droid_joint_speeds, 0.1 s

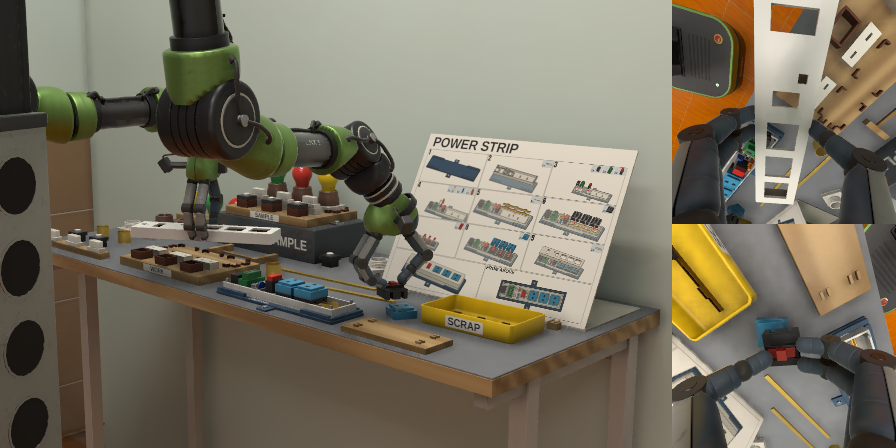R joints 9 0 84 -29 -54 -132, 502 -333 51, 0 -1 -100, -70 72 -1, 23, tips 0 -20 129, 12 20 131, -12 20 131. L joints -23 11 81 -24 -59 -141, 565 52 107, -1 0 -100, 99 16 -1, 51, tips 0 33 145, 12 -35 146, -12 -35 146. Torso joints 779. Base. Camera -957 -877 444, 90 40 -18, 40 -92 0

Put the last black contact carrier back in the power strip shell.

[-0.38, -0.34, 0.33, 0.17, 0.25, -0.49, 0.93, 0.000, 0.000, 0.000, 0.000, 0.000, 0.000, 0.000, 0.000, 0.000, 0.00, 0.01, -0.01, 0.00, 0.00, 0.00, 0.71, 0.000, 0.000, 0.000, 0.000, 0.000, 0.000, 0.000, 0.000, 0.000, 0.000, 0.000, 0.000, 0.00]
